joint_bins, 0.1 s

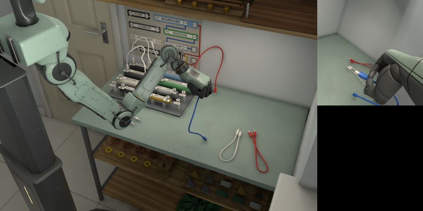R joints 14 25 109 -37 -104 42, 610 -248 244, 6 -9 -99, 27 -96 11, 0, tips 24 45 130, 25 62 131, 8 54 75, -13 52 66. Torso joints 707. Base. Camera -414 -946 1249, 55 52 -65, 66 -75 -4

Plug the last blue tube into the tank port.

128 128 131 132 130 114 0 128 128 128 128 128 128 128 128 128 128 128 128 128 128 128 128
